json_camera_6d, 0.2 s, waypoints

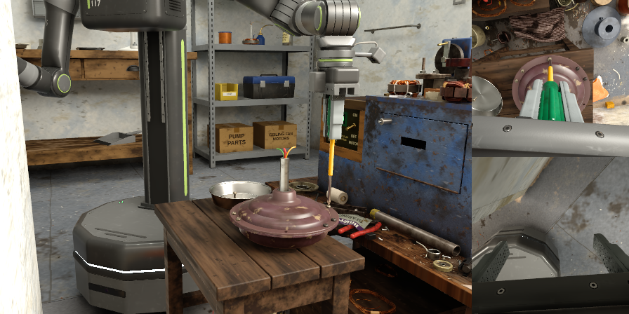R -678 -85 1135, 0 98 21, -93 -8 36, 110. L 184 -48 812, 0 98 21, 18 21 -96, 20. Camera 778, 0 -98 -21
{"right": {"position": [-0.678, -0.085, 1.135], "rotation": [-0.373, 0.194, -0.907, -0.928, -0.082, 0.364], "gripper": 0.110}, "left": {"position": [0.184, -0.048, 0.812], "rotation": [0.983, -0.042, 0.176, 0.181, 0.205, -0.962], "gripper": 0.020}}

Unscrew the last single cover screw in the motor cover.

{"right": {"position": [-0.678, -0.085, 1.135], "rotation": [-0.373, 0.194, -0.907, -0.928, -0.082, 0.364], "gripper": 0.110}, "left": {"position": [0.184, -0.049, 0.812], "rotation": [0.948, 0.062, -0.312, -0.318, 0.198, -0.927], "gripper": 0.000}}
